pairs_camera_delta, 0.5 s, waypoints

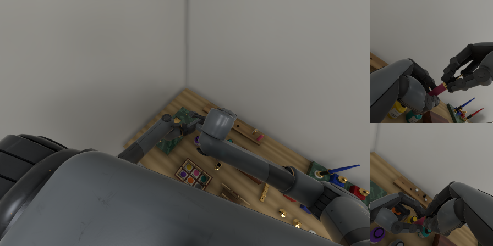R 146 14 610, 1 50 87, 60 -70 39, 5, tips 17 34 124, 24 55 124, 6 58 126, -14 43 57. L 145 36 655, 86 44 -24, -50 76 -42, 9, tips 17 -33 123, 25 -59 124, 6 -58 124, -14 -43 56. Base. Head 20 60. Camera 729, 0 -50 -87

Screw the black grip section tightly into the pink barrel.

R: position x=+1 y=+3 z=+0 rotation rx=-0.8 ry=-24.0 rz=-41.3 grip=+14 thumb thumb_x=+0 thumb_y=-5 thumb_z=+0 index index_x=+1 index_y=+12 index_z=+0 middle middle_x=+0 middle_y=+6 middle_z=-1 ring ring_x=+0 ring_y=-2 ring_z=+8 | L: position x=+0 y=+0 z=-1 grip=-9 thumb thumb_x=+3 thumb_y=-18 thumb_z=-6 index index_x=-1 index_y=+12 index_z=-5 middle middle_x=+0 middle_y=+7 middle_z=-4 ring ring_x=+0 ring_y=+0 ring_z=+0 | base forward=+0 left=+0 turn_left=+0.0 | head pan=-0.1 tilt=-0.1
